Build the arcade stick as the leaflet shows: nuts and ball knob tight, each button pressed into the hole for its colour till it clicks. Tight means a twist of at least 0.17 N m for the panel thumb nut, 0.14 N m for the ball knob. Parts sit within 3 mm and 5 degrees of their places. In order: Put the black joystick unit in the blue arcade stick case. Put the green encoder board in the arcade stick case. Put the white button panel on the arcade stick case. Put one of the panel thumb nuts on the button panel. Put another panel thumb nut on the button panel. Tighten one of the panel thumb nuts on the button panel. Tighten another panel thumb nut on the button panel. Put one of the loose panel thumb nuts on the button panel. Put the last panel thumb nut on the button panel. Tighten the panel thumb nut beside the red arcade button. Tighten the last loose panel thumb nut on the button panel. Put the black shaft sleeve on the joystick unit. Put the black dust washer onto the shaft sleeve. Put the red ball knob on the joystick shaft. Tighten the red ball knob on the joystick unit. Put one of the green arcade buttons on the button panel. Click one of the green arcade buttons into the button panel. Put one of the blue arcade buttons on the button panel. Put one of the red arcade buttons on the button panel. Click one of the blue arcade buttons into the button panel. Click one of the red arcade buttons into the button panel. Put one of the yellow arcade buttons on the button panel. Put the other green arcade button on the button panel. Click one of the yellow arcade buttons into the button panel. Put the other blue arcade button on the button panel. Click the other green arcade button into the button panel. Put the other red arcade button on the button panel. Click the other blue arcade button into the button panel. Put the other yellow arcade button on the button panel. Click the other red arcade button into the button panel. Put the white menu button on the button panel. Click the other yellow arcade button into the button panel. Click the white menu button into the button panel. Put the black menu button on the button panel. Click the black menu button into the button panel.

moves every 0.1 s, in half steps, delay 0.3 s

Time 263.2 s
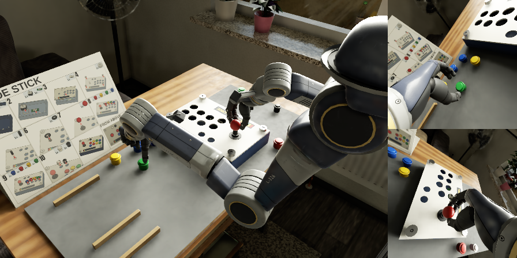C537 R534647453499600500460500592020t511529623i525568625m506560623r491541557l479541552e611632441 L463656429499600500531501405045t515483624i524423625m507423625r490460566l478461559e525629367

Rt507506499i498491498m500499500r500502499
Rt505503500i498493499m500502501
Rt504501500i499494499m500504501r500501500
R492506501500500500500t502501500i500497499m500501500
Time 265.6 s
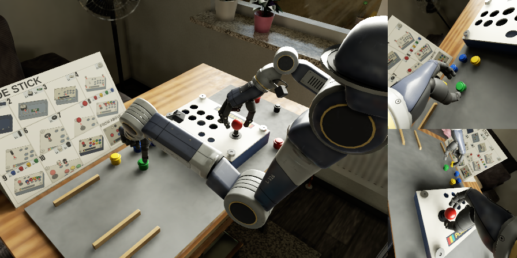C537 R533647453499600500400499499041t515519625i524575625m507575625r490540566l479539560e619633436 L463656429499600501531501405045t515483624i524423625m507423625r490460566l478461559e525629367

hold
hold
R498504500t500506500i500491500m500492500
R498502500500502498500i500490500m500490500
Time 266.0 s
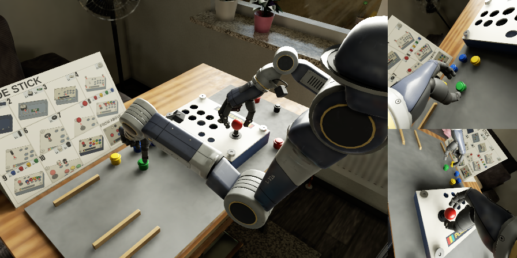C537 R533647453500600500400500499041t515519625i524575625m507575625r490540566l479539560e619633437 L463656429500600501531501405045t515483624i524423625m507423625r490460566l478461559e525629367

R498502500t500506500i500494500m500495500
R496504500500502500500t500502500i500499500
R496504500500502500500t501512497i499494498m500495498r500500499l500500499
R496504502500502500500t502523493i498488497m499489496r500500497l500500497
R496504502500502500500t503530489i498484495m499485494l501500497
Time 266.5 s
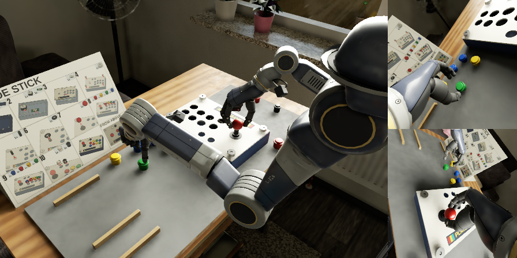C537 R534647453500600500400500500030t515523625i524568626m507568626r490540566l479539560e619633437 L463656429500600501531501405045t515483624i524423625m507423625r490460566l478461559e525629367

R496504500500504500500r500500497
R496502500500514500500i498483495m500484494r500500497l501501498
R496502500500526500500t504527490i498484495m500485494l500500498
R496504500500530500500t504526491i498485495r500500497l500500498
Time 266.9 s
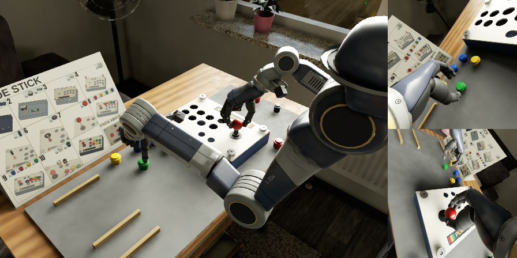C537 R534647453500600500400500502026t515526624i524567625m506568625r490540563l479539557e619633436 L463656429500600501531501405045t515483624i524423625m507423625r490460566l478461559e525629367

R496504502500528500500t505524492i498488496m499487495r500500497l500500498
R494502503500518500500t507521494i498490497m498488496l500501498
Rt509520495i498492498m498489497r500501498l500501498
R496504502t510518495m499489496l500501498
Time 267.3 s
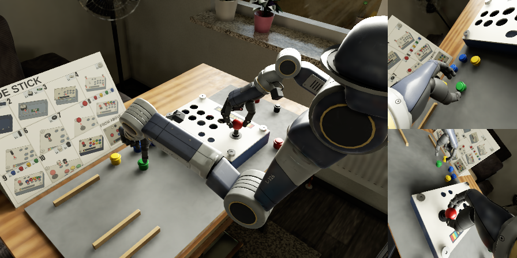C537 R534647453500600500402500519026t512526624i525566625m507568625r490540560l479540555e620634434 L463656429500600501531501405045t515483624i524423625m507423625r490460566l478461559e525629367

Rt510517496i498493498r500501499
R496504502500504500500t508516496m499490496r499501499l500501499
R496504500500524500500t507517495m499489496l500501499
R496504500500540500500t507520495i498492498m499488496r500501499
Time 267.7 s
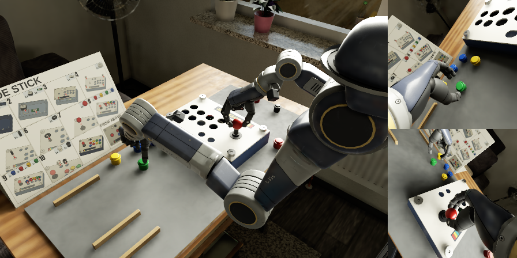C537 R534647453500600500404500526026t512526624i524565625m506568626r490540558l479541553e620634433 L463656429500600501531501405045t515483624i524423625m507423625r490460566l478461559e525629367

R496504502500528500500t507522494i498492498m499487495r500502499
Rt509523493m499486495
R496506502500502498500t505522493i499493498m499485495
Rt502519494i499494498m499486495
